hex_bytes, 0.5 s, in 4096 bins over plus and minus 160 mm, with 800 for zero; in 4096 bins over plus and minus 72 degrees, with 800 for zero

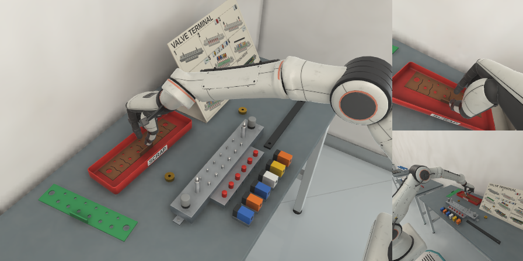R -171 803 810, -9 100 1, -71 -7 70, 6, tips 21 47 176, 22 86 178, 9 62 106, -14 57 94, -31 56 84. Base. Camera 1695, -1 69 72, 100 1 0

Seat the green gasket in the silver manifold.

81280D808800800800F40800800800800800800800800800800800800800800800ACFC42800
